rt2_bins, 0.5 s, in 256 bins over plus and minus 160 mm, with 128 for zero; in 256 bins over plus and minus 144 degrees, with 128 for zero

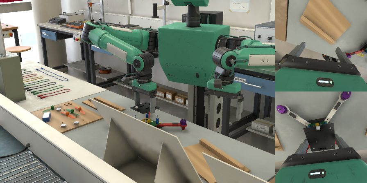R 528 10 105, 0 -1 -100, -25 -97 1, 91. L 564 384 170, 0 0 -100, -3 -100 0, 110. Base. Camera 1688 825 680, -76 -56 -33, -58 81 -4

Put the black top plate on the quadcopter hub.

0 131 135 111 128 128 128 67 128 128 128 128 128 128 0 128 128 128
